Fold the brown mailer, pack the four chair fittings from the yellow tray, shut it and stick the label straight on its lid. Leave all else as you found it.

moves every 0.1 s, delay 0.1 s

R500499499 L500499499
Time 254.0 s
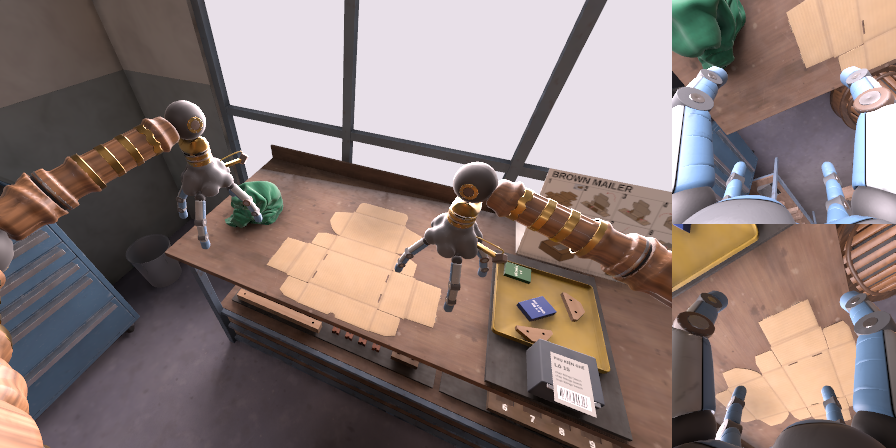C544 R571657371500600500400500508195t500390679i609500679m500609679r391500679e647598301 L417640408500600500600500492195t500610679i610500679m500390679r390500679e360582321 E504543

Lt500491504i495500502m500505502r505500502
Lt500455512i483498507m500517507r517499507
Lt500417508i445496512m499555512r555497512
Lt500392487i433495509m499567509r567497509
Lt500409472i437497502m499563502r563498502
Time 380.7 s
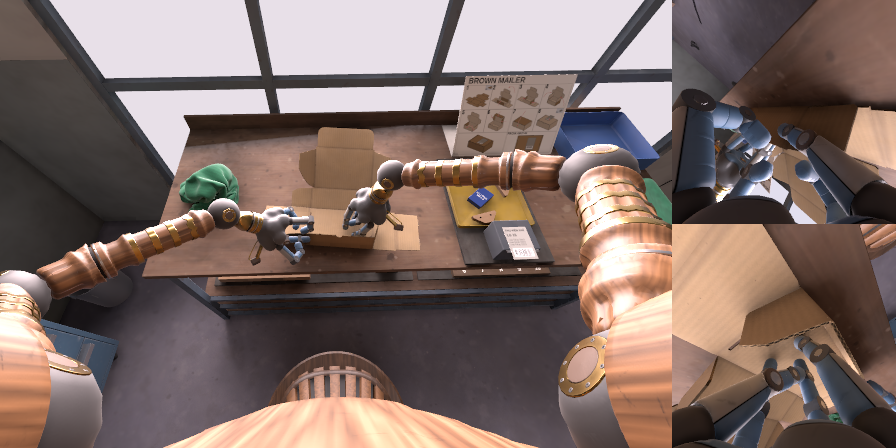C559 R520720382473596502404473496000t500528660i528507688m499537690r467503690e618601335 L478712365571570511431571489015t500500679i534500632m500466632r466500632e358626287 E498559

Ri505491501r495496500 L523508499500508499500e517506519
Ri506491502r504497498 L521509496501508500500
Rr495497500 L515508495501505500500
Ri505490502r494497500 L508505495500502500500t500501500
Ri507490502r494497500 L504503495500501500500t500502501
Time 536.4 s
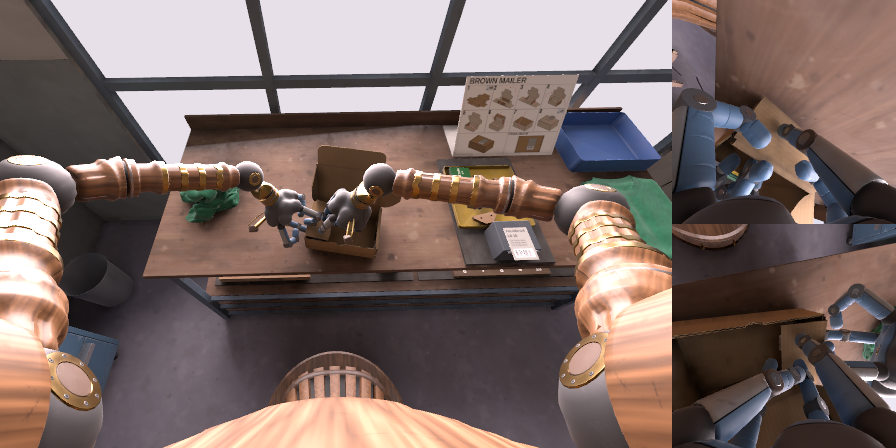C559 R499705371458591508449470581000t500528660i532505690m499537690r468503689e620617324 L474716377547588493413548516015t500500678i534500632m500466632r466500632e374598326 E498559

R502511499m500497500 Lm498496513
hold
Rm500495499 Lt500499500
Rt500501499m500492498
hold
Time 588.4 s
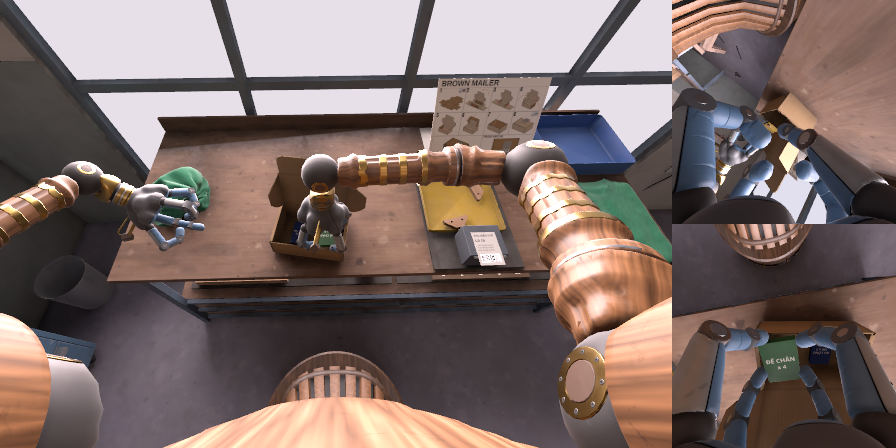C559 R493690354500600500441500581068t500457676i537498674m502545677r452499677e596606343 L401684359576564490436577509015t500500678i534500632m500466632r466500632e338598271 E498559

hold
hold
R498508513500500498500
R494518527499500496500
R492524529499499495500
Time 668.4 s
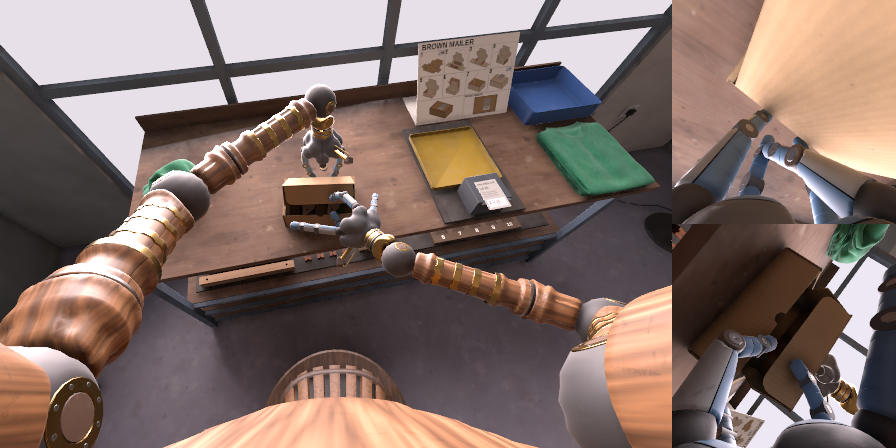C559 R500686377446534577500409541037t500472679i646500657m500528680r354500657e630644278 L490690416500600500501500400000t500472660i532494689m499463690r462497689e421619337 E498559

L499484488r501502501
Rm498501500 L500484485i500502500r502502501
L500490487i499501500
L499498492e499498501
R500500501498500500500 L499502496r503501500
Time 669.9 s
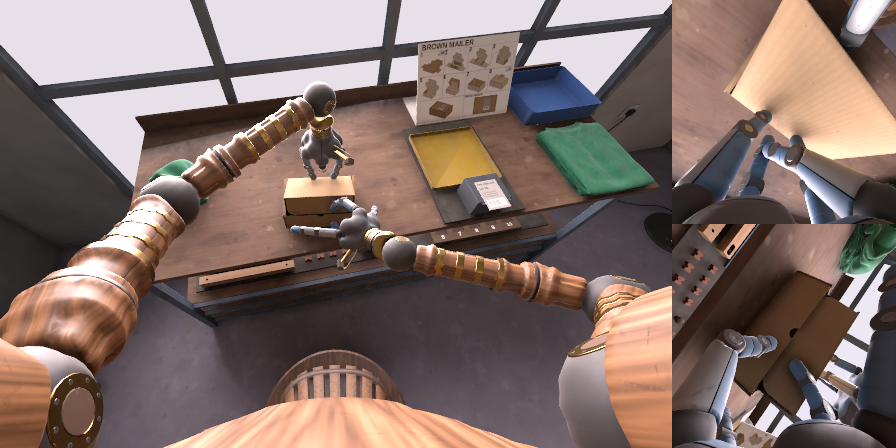C559 R500694372446550568499419559034t500472679i646500657m500526678r354500657e633637288 L490685409500600501501501400000t500472660i532493689m499463690r469495690e416622335 E498559

R499505496495500500500m498504502e500493512 L500506493i499508500r502505499
Rm499505502e500494509 L500506493
Rm499505502 Lr501505500
R500499500 Li501508501r502505500
Rm500506503 Li502508501
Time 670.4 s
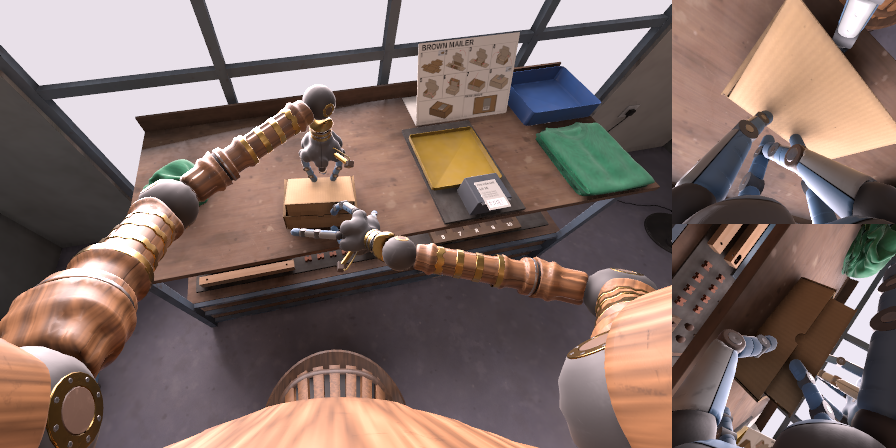C559 R500695371446553565499422563034t500472679i646500657m499526678r354500657e633635290 L490686408500600501501501400000t500472660i530493689m499463690r470496689e416622334 E498559

R499499500 Li502509501r499505500
R499494495497501499500m499507502 L500506495i503509501
R499489488493500499500m500507502 L500508494r498505500
R499485485492500500500 L500509494i504508501
R499483486493500500500m500501500 L499508494i502507500r498500501
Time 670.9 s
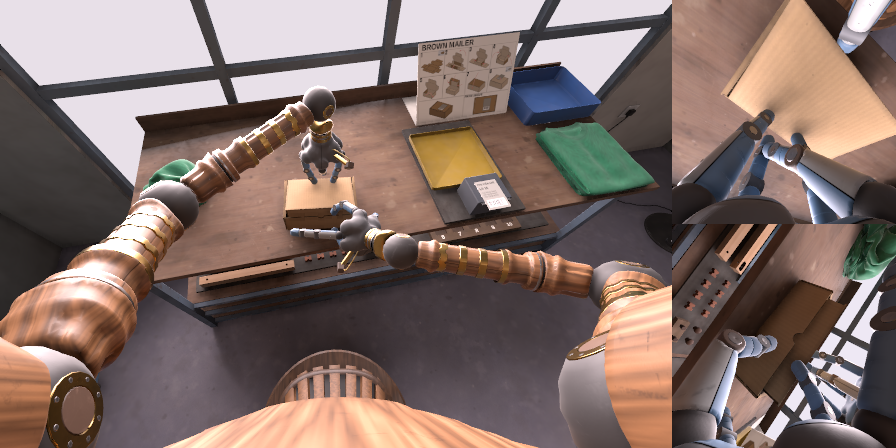C559 R500692367446558561499427569040t500472679i646500657m499532680r354500657e636630293 L491687407500600501501501400000t500472660i530498690m499463690r470501689e415623333 E498559

R499482488494500500500m500497499 L499506494i501504500r500498500
R499481489494500500500m501496499 L499506495i504502501r500497500
R499481489495500500500 L499507495r498497501
R499482490495500499500e504482516 L499508495i505501501r499498501
R499488493e502485514 Li503501500r498498501
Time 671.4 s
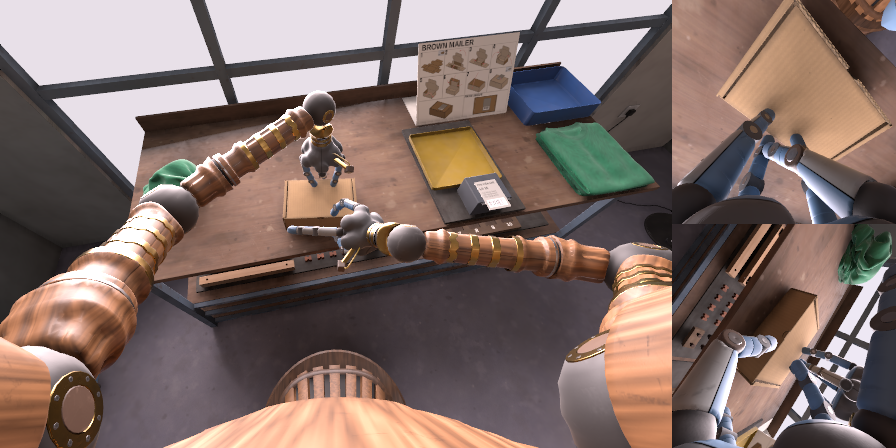C559 R500682361447564555500435576037t500472679i646500657m500529679r354500657e638622300 L491688405500600501501501400000t500472660i531497690m499463690r470496689e415625333 E498559

R499495497499499500500e501493506
Li505502501r499500500
R499500500500500500500 Li505501501
Lr498500500
Lr496500501
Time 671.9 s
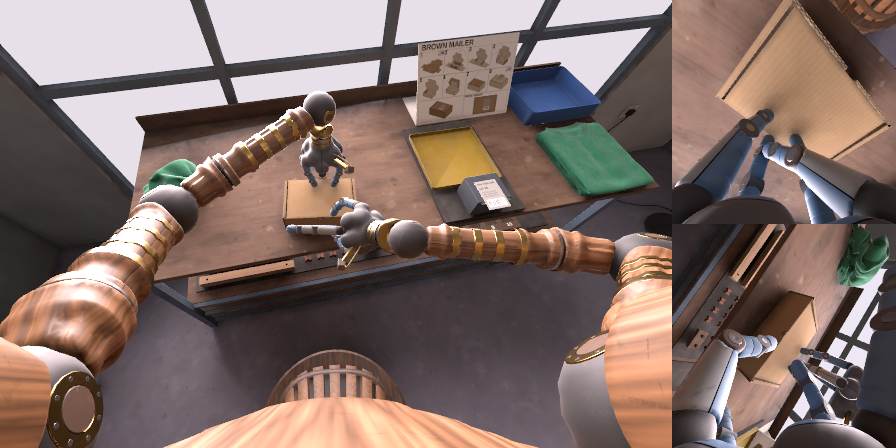C559 R500681360446565554499436577037t500472679i646500657m500528679r354500657e639620301 L491688405500600501501501400000t500472660i531496689m499463690r470496689e415625333 E498559

L494492500i505501501r495501501
L488475502i505500501
L478465507i500499500r499501500e487483507
L470466509i497498500r501500500e483482506
R499499498 L464470511r502500500e482484504
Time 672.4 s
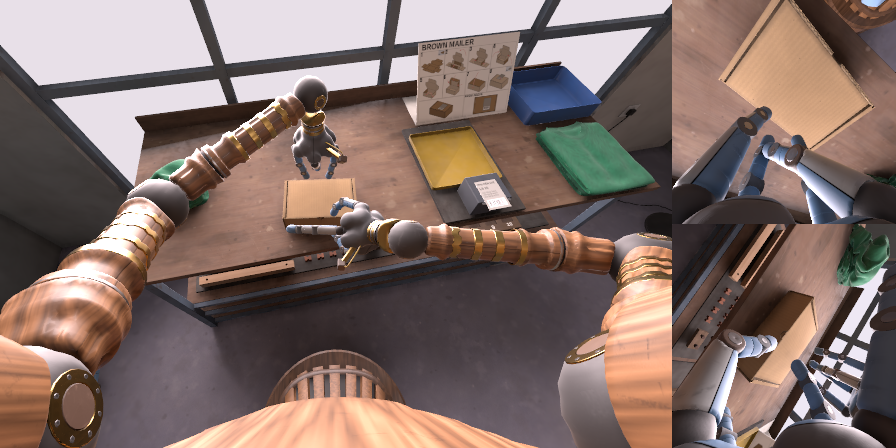C559 R500681360446565554499436577037t500472679i646500657m500528679r354500657e639620300 L482676407500600501501501400000t500472660i535496690m499463690r466497690e408620333 E498559

L464473511i497499499e483485503
L476482507
L491493502r501500499
hold
hold
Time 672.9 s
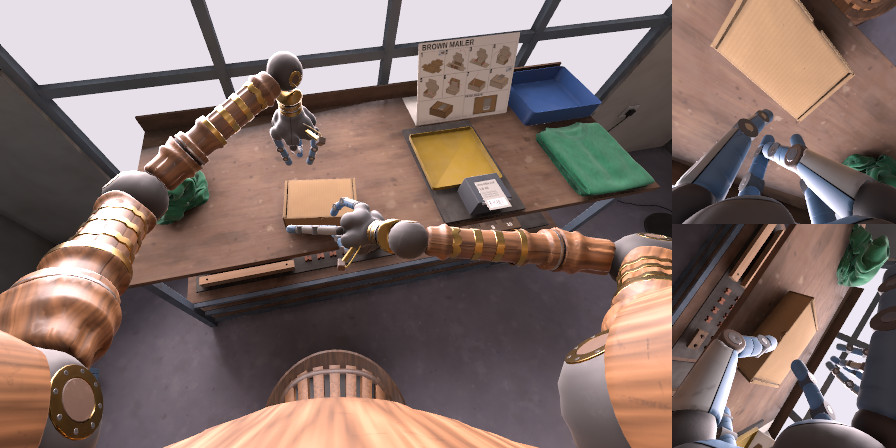C559 R500681360446565554499436577037t500472679i646500657m500528679r354500657e639620300 L472668411500600500501500400000t500472660i532495689m499463690r469497689e403616334 E498559

L500500499
hold
hold
hold
L500500499
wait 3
B495495493
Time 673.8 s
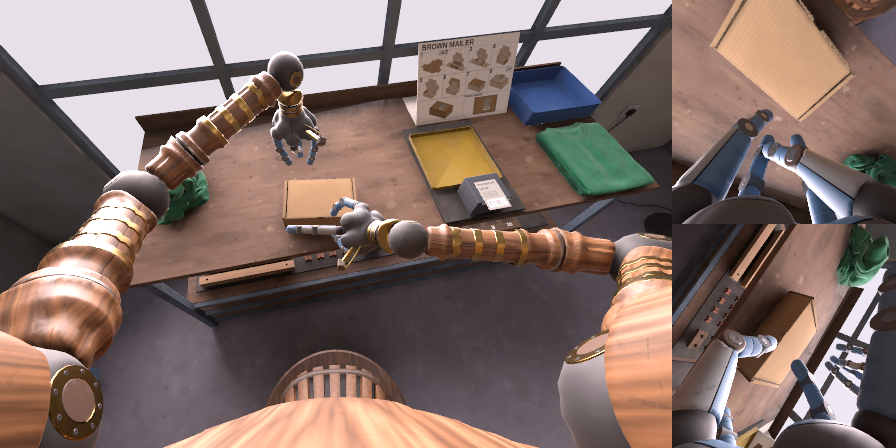C559 R500681360446565554499436577037t500472679i646500657m500528679r354500657e639620300 L472669411500600500501500400000t500472660i532495689m499463690r468497689e403616334 E498559

B486484480
B476473467
L506496495 B471468461
B472469462
B480477472
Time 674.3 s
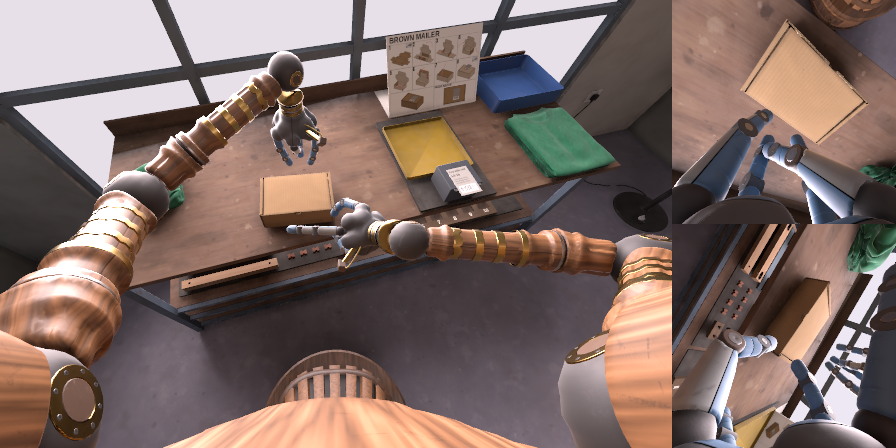C559 R501681359446565554499436577037t500472679i646500657m500528679r354500657e642620296 L472668410500600500501500400000t500472660i532495689m499463690r468497689e406616334 E498559

B491489487
hold
hold
hold
hold
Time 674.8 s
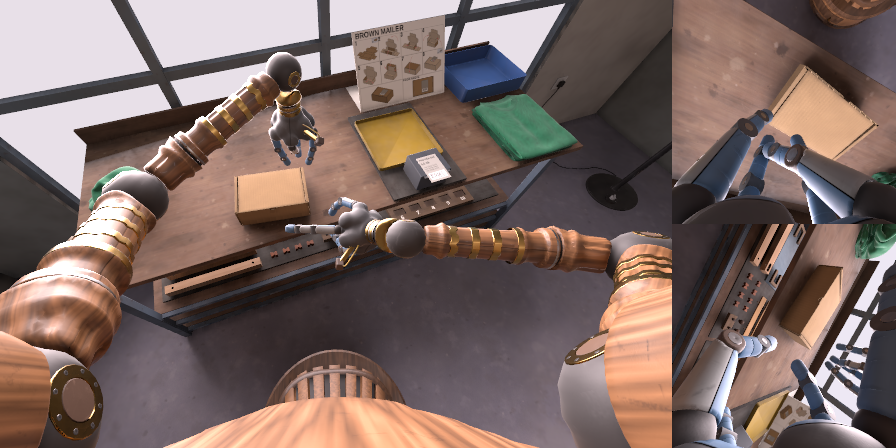C559 R500682360446565553499436577037t500472679i646500657m500528679r354500657e640620300 L472670411500600500501500400000t500472660i532495689m499463690r468497689e404616333 E498559

hold
hold
hold
hold
hold
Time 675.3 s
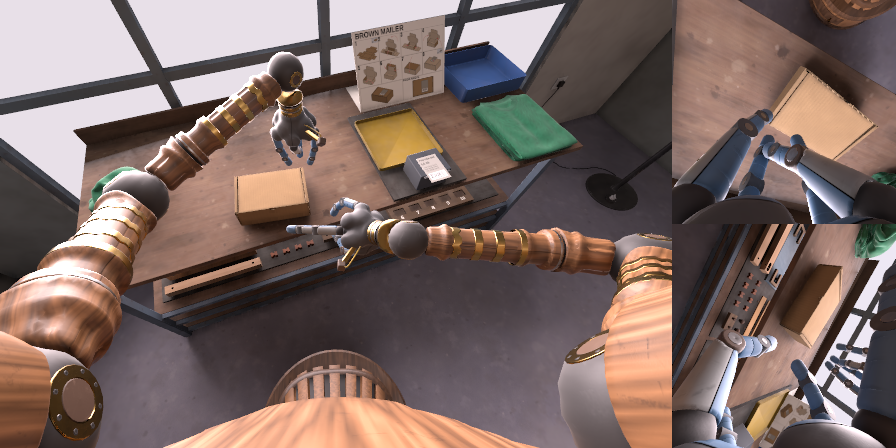C559 R500681360446565554499436577037t500472679i646500657m500528679r354500657e638620301 L472669411500600500501500400000t500472660i532495689m499463690r468497689e403616334 E498559

R520497507504501499500t500501500m500497499 L491499502
R543494515508502497500t500504500m500494499 L485498505
R551494517509502497500m500494500e529479474 L483498507
R550495517509502497500t500504500e526480474 L482499507
R549495519509503497500t500503499i499500501m500496498r501500500e523484471 L480500506500499500500
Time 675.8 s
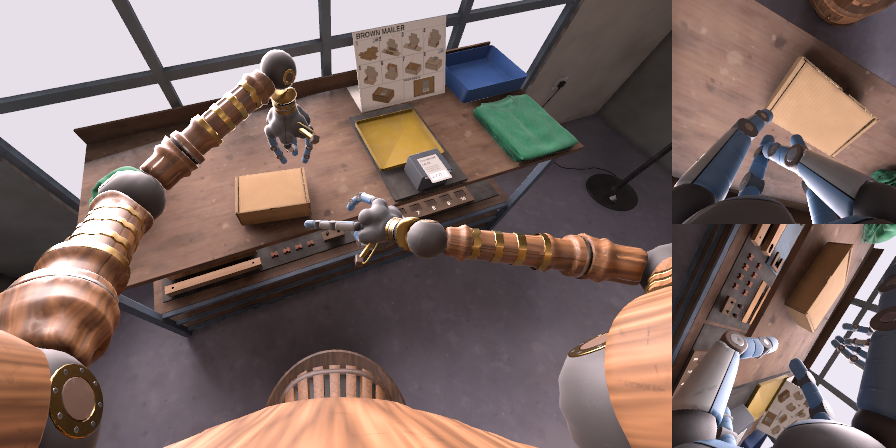C559 R518679367450561562498428569028t500476679i646500657m500523679r354500657e650613289 L466669414500600500501500400000t500472660i532495689m499463690r468497689e400615333 E498559

R548495519509503497500t500509496i496500504m500487493r504500503 L479500504
R548494518509502496500t500501500i499500500m500498499r500500499 L479499502500498500500
R548494518509502496500t500504498i498500501m500493497r502500502 L479499500500497500500
R549494518509503497500t500506497i496500503m500490495r505500504e512494469 L480499499501497500500
R549494518510503497500t500498502i505500496m500505503r498500499e509498469 L480499499501498500500
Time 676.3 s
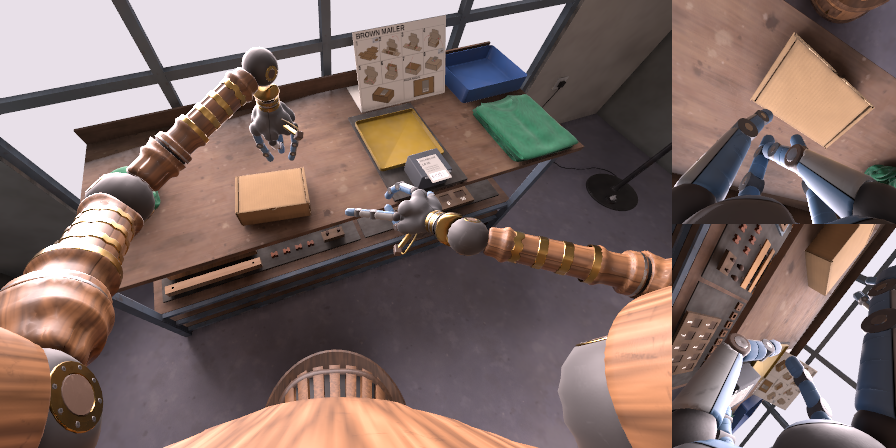C559 R543676377456553572496418558016t500481677i641500662m500516676r356500659e659607274 L456669416500600500504500400000t500472660i532495689m499463690r468497689e396615331 E498559

R548494519510503497500i505500496 L480499498500497500500
R548494518509503497500i505500496 L480499498499497500500
R548495518509503497500i505500496 L479500498500497500500e491497496
R548495518509503497500t500499500 L479500497500497500500
R548495518510503496500 L479499497500497500500
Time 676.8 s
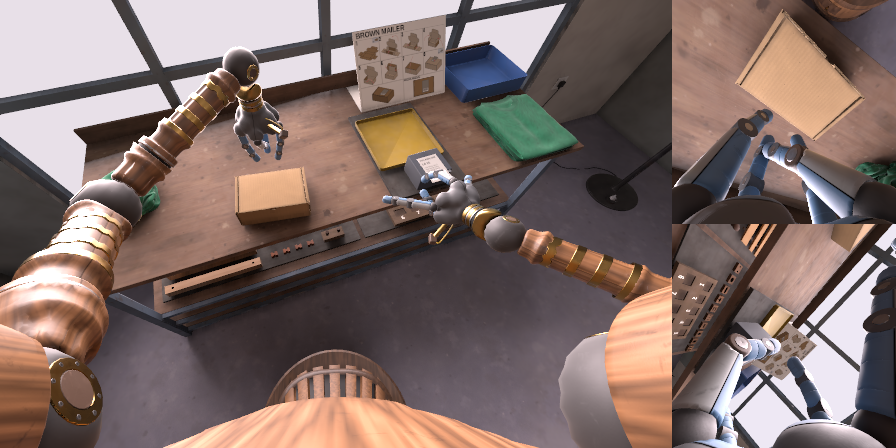C559 R573673389463541584493409542022t500479679i643500660m500521679r354500657e662609253 L444669415500600500510500401000t500472660i532495689m499463690r468497689e389616327 E498559

R547499518509502496500i503500497 L480500498500497500500
R538513515507502498500 L480500498500497500500
R527530511506502499500i503500497 L479500498500497500500
R511542511i504500496 L479499497500497500500
R499544512501501499500 L480499497500497500500
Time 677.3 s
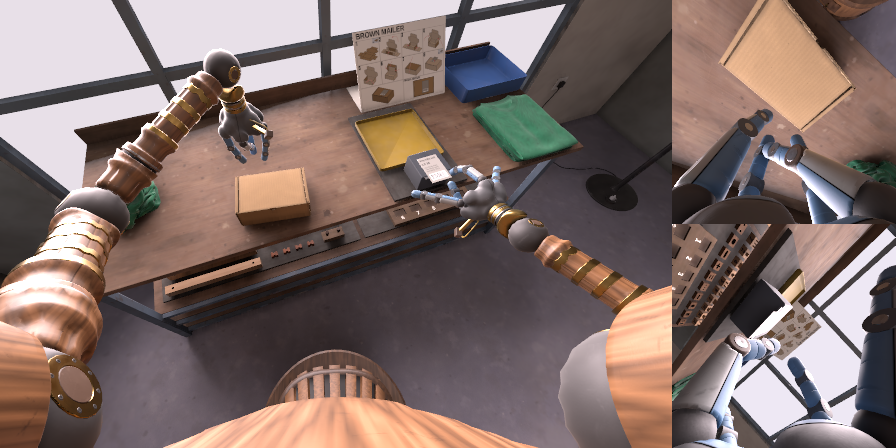C559 R594681398467531589490405529023t500478679i643500660m500521679r354500657e652626244 L433669415500600500516500401000t500472660i532495689m499463690r468497689e384617323 E498559

R495527508 L488500498
R497508502
hold
hold
R499499498
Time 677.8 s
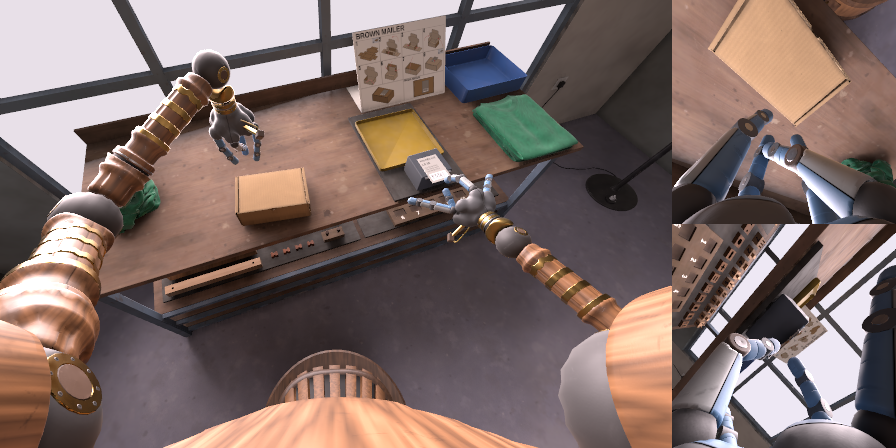C559 R594691401468531590490405529023t500478679i643500660m500521679r354500657e648633245 L429669414500600500518500402000t500472660i532495689m499463690r468497689e383617322 E498559

hold
L499499500
hold
L500499499
hold
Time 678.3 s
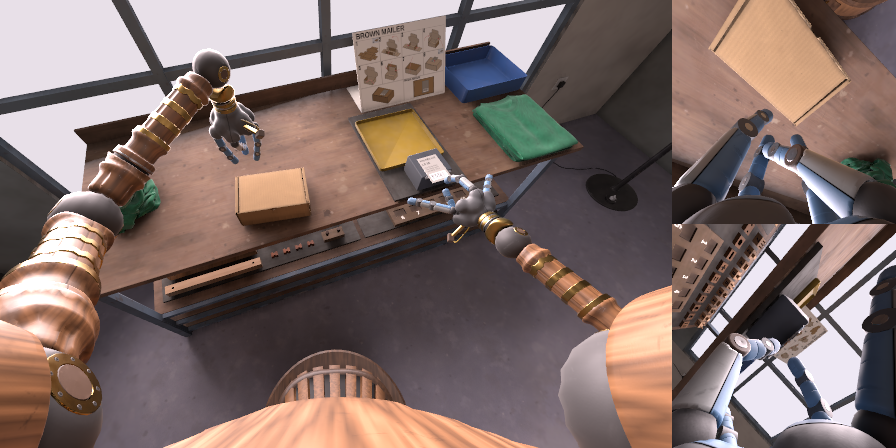C559 R594691401468531590490405529023t500478679i643500660m500521679r354500657e648633245 L429669415500600500518500402000t500472660i532495689m499463690r468497689e383617322 E498559

hold
hold
R498501506
R496503513
R495503516
R495501515
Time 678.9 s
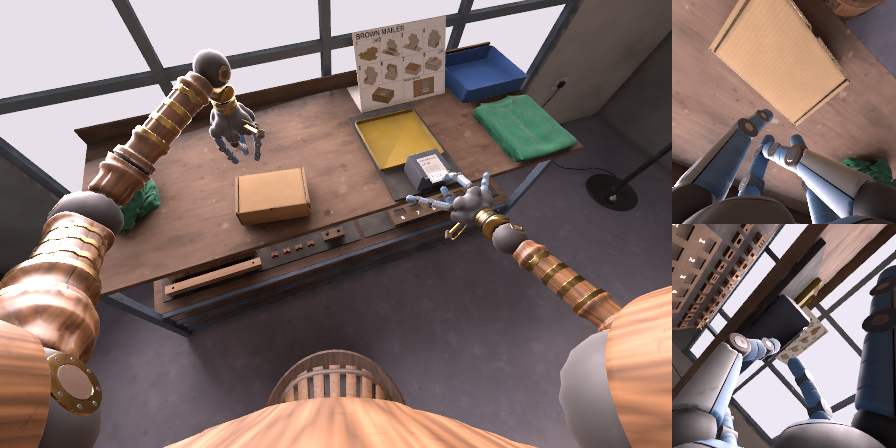C559 R592693406468531590490405529023t500478679i643500660m500521679r354500658e647634250 L429669415500600500518500402000t500472660i532495689m499463690r468497689e383617322 E498559

R495500514
R494499513
R496499508
hold
hold
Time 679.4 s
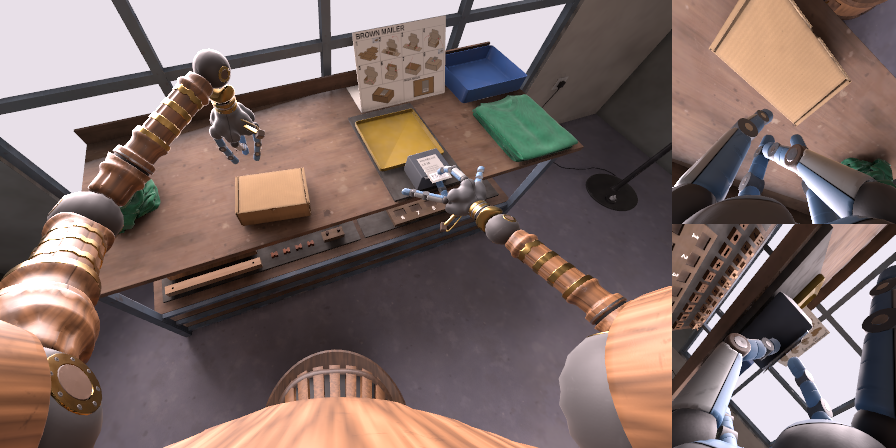C559 R590693411468531590490405529023t500478679i643500660m500521679r354500657e645635256 L429669415500600500518500402000t500472660i532495689m499463690r468497689e383617322 E498559

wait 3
R500499499
hold
hold
R500498499
hold
Rt500502500i503500497m500498500
Rt500505500m500495500
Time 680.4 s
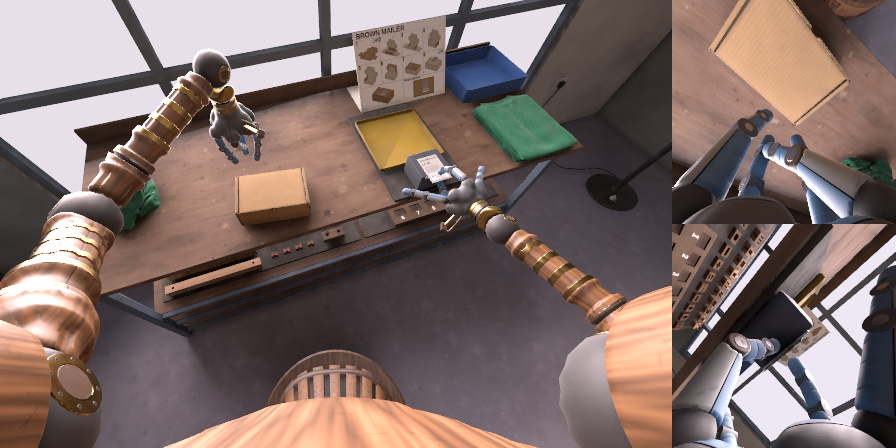C559 R591693411468531590490405529023t500478679i643500660m500521679r354500657e646634256 L429669415500600500518500402000t500472660i532495689m499463690r468497689e383617322 E498559

hold
Rt500505500m500495500
Rt500505500m500495500
Rt500505500m500495500
Rt500505500m500495500
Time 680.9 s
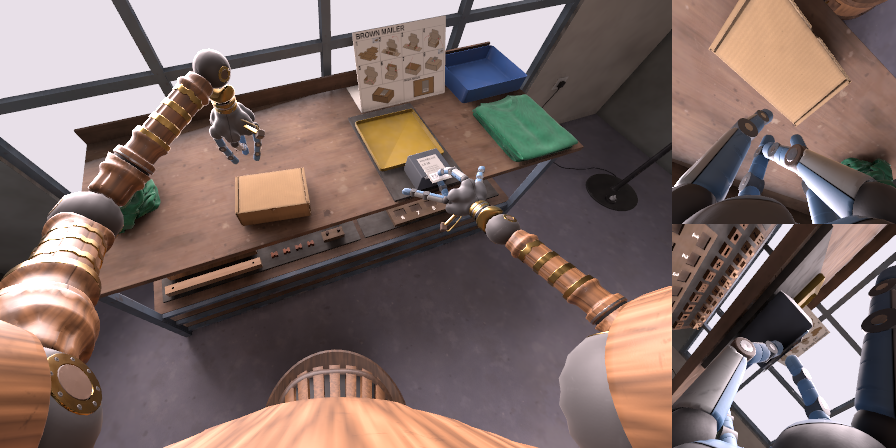C559 R591693411468531590490405529009t500486679i642500661m500514679r354500657e646634256 L429669415500600500518500402000t500472660i532495689m499463690r468497689e383617322 E498559

Rt500505500m500494500
Rt500505500m500494500
Rt500501500m500497499
Rt500511493i501500499m500482488r502500502
Rt500522484i498500502m500468475r506500505
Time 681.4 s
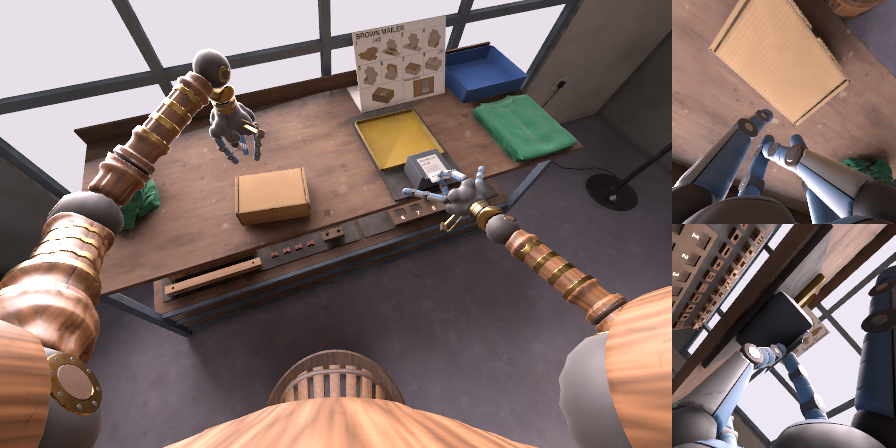C559 R591693411468531590490405529000t500491679i642500661m500509680r354500658e646634256 L429669415500600500518500402000t500472660i532495689m499463690r468497689e383617322 E498559

Rt500529477i494500505m500460464r509500508
Rt500528479i493500506m500461466r508500507
Ri492500506r508500506
Ri493500505r508500506
Ri495500504r506500504
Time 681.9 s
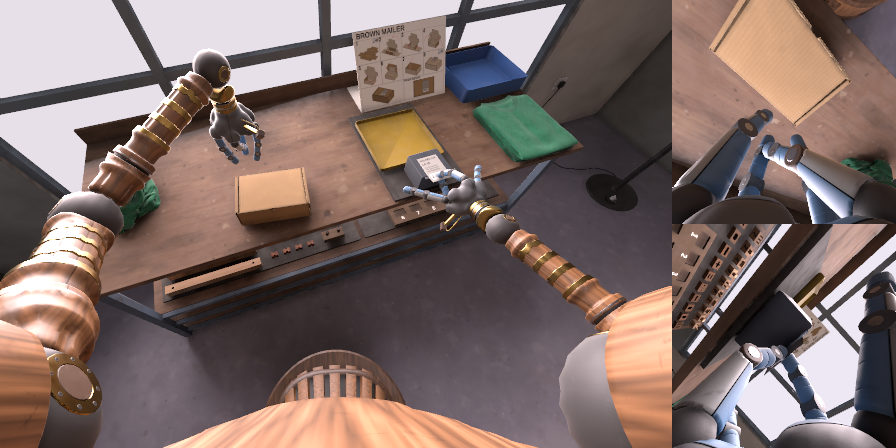C559 R591693412468531590490405529000t500493677i634500667m500507678r364500666e646635256 L429669415500600500518500402000t500472660i532495689m499463690r468497689e383617322 E498559

hold
R500500498
hold
hold
R503481490
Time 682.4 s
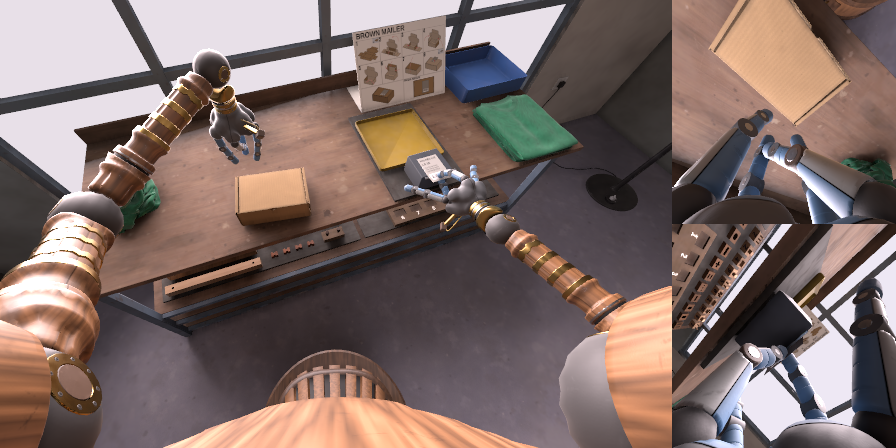C559 R591693412468531590490405529000t500493677i627500672m500507678r375500673e645635256 L429669415500600500518500402000t500472660i532495689m499463690r468497689e383617322 E498559

R505462482e526467493
R507455475e530460488
R503457475e524465488 Le500496503
R487468479500500500500e514478495
R468480486501501500500e504493505
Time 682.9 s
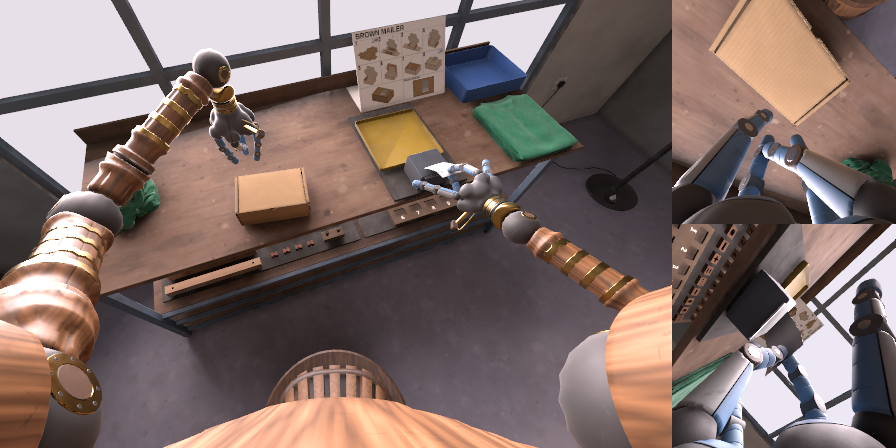C559 R592674402469531590490405530000t500494677i627500672m500507678r375500673e657618249 L429669415500600500518500402000t500472660i532495689m499463690r468497689e382616323 E498559

R455490492501501500500e495507513
R451496495500501500500e490515517
R450499495500501500500e486520519
R450499494500502500500e484522521
R451499494e482522522
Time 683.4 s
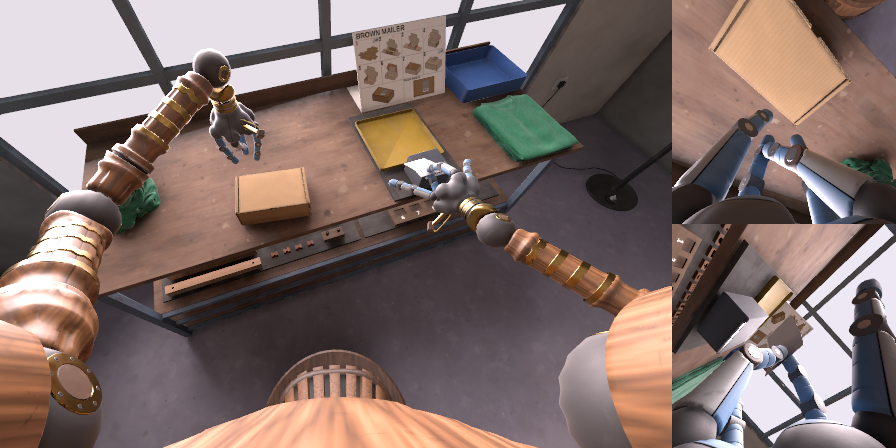C559 R568670398471531591490405530000t500494677i627500672m500507678r375500674e652625257 L429669415500600500518500402000t500472660i532495689m499463690r468497689e382616322 E498559

R451499495501501500500e479524522
R451499496501501500500e476525523
R451500495500502500500e473526523
R451500495e470526522
R451499495500501500500e467526521
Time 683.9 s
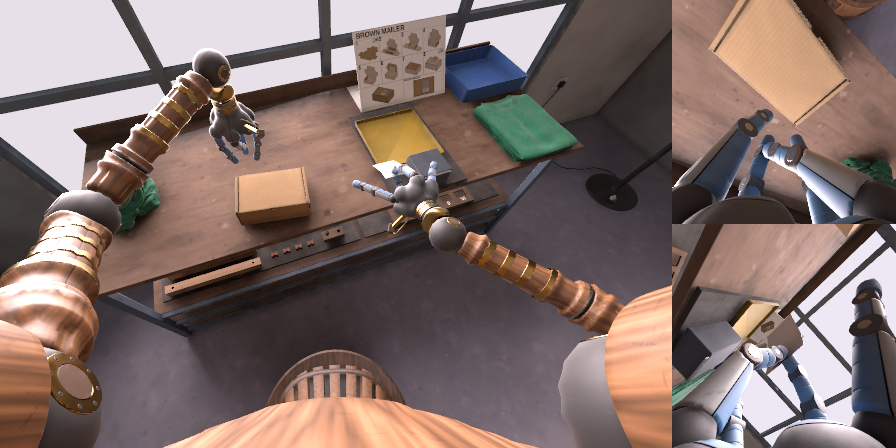C559 R541670396474531591491405530000t500494677i627500672m500507678r375500674e639639268 L429669415500600500518500402000t500472660i532495689m499463690r468497689e382616323 E498559

R451499495500502501500e465526520
R451500495
R451500495500502500500
R452499495
R452499495500501500500
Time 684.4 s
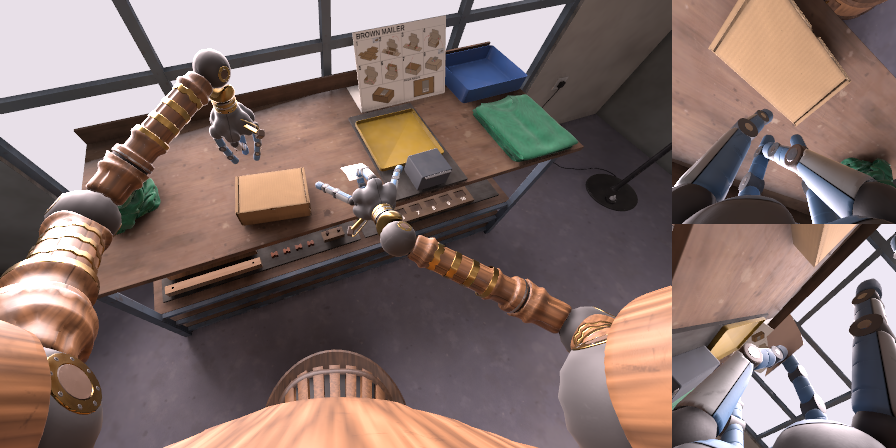C559 R517671394476531592492405530000t500494677i627500672m500507678r375500674e623651276 L429669415500600500518500402000t500472660i532495689m499463690r468497689e383616322 E498559

R452500495501502500500
R452499494e450522507
R452499494500501500500e450519506
R452499495500501500500e447518502
R453499495501502501500t500527479m500462468r496500497e447516498
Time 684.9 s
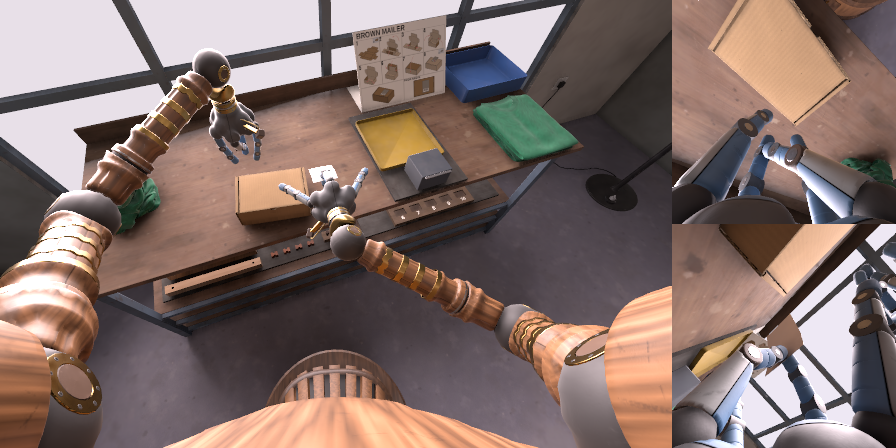C559 R487671392479532593493405531000t500494677i627500672m500507678r375500674e591665280 L429669415500600500518500402000t500472660i532495689m499463690r468497689e383616322 E498559

R461500495e455511497
R469499496e462509493
R473499497501500500500e465508492
R474499497e470503500
R474499497500500501500e481496517
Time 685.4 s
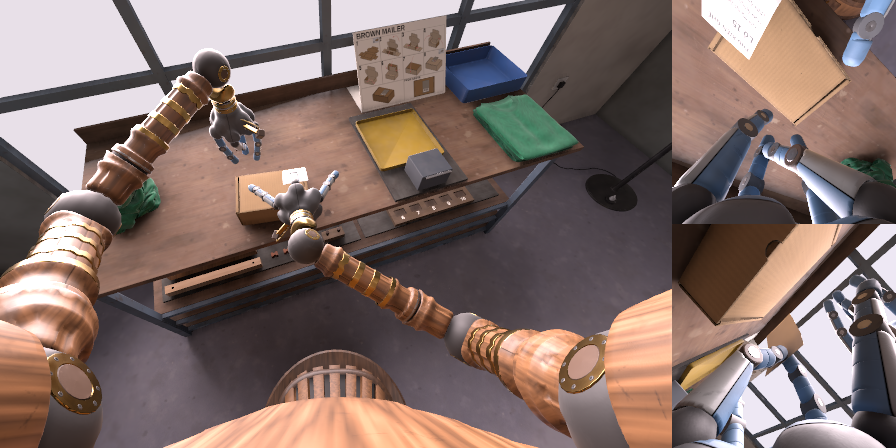C559 R467671391482531593493405531000t500494677i627500672m500507678r377500675e569670277 L430669415500600500518500402000t500472660i532495689m499463690r468497689e383616323 E498559

R474499498500501501500e489489533
R474500499e487488534
R472507502501500500500e482489528
R472515505501500500500e480490524
R483510503 L501498498
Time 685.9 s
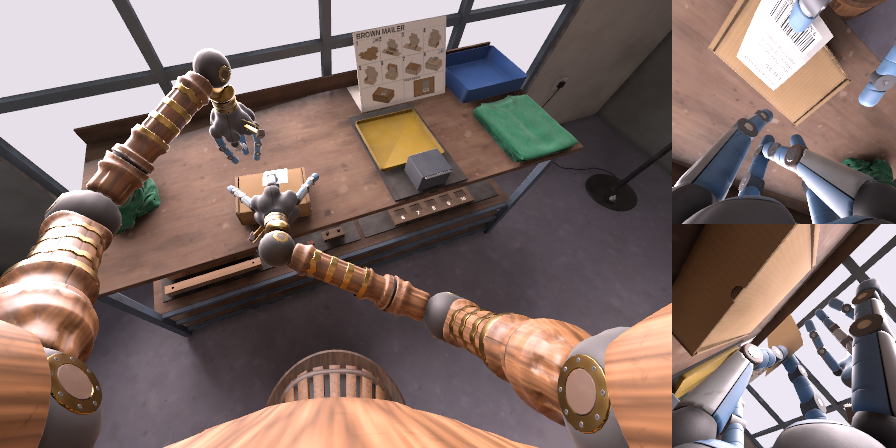C559 R452674391483531594494405530000t500494677i627500672m500507678r377500675e560665292 L430669414500600500518500402000t500472660i532495689m499463690r468497689e383616322 E498559

R495502501
hold
hold
R502499499
hold
